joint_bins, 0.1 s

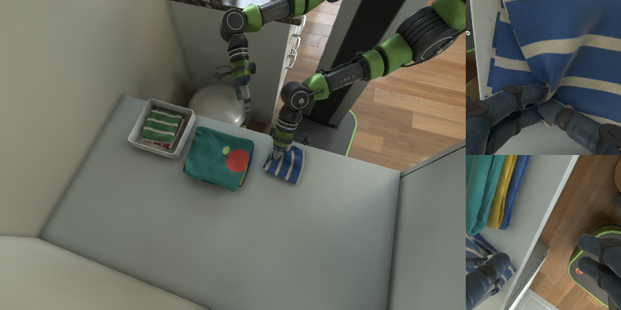R joints 39 -18 109 61 -78 98, 405 -295 110, 30 23 -93, -74 -56 -37, 63, tips 0 -40 146, 12 40 147, -12 40 147. L joints -47 18 60 -40 -56 -112, 491 -125 20, 5 0 -100, 99 9 5, 0, tips 0 4 140, 12 -7 143, -12 -7 143. Torso joints 767. Base. Camera 847 -91 831, -32 -20 -93, -43 90 -5

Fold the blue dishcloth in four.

128 128 128 128 128 128 129 128 128 128 128 128 128 128 128 128 128 128 128 128 128 128 0 128 128 128 128 128 128 128 128 128 128 128 128 128
